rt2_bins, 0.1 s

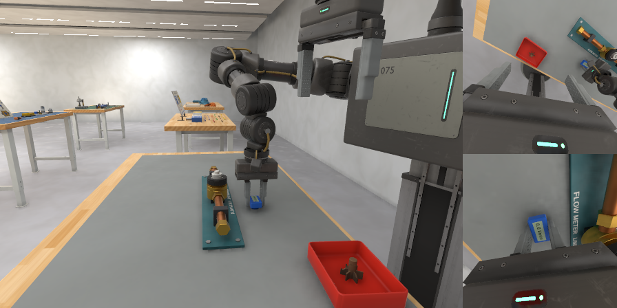R 409 -210 19, 0 0 -100, 96 -29 0, 31. L 451 80 329, 0 0 -100, 0 -100 0, 110. Base. Camera 753 389 331, -40 -88 -24, -91 41 1

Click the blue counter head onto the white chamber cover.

0 129 128 136 128 128 128 204 128 128 128 128 128 128 0 128 128 128
